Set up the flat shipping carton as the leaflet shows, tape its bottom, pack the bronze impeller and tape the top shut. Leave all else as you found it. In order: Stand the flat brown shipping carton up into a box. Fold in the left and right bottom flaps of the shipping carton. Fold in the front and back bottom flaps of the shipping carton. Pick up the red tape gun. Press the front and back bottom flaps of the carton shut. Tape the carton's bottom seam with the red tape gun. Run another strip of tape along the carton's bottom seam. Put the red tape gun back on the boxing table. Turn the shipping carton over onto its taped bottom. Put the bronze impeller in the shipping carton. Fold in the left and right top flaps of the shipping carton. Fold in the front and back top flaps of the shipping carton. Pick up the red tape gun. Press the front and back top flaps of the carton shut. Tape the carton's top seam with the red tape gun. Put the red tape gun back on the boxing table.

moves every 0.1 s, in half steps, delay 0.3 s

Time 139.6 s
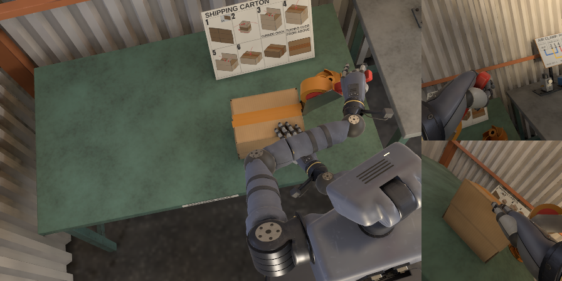C567 R528885393477588542458452577030t556604574i527644596m504654601r482645597l460623585e631847356 L590841441539567564518562424000t522428600i521422627m505468580r491471582l470407608e501821360

hold
hold
hold
L487496503499500507500
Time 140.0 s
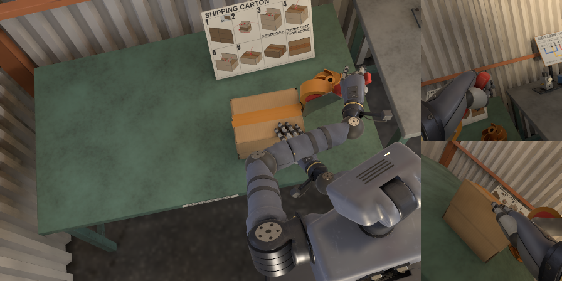C567 R528885393477588542458452577030t556604574i527644597m504653602r482645597l460623585e631847356 L590844441539567564518562424000t522428600i521422627m505468580r491471582l470407608e502821360

Ri499492508 L483490502500500503500
L477480499501500496500
L474474500500500490500
Ri499493507m500495506 L472470500502500488500
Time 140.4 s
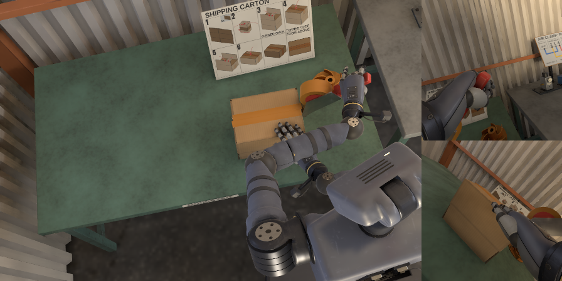C567 R528885393477588542458452577030t556604574i527644597m504653602r482645597l460623585e631847356 L590844441540566564519563424000t522428600i521422627m505468580r491471582l470407608e501822360

L473470498501500486500e468496497
L473470498501500486500
L474470500501502486500
L482478500500502490500
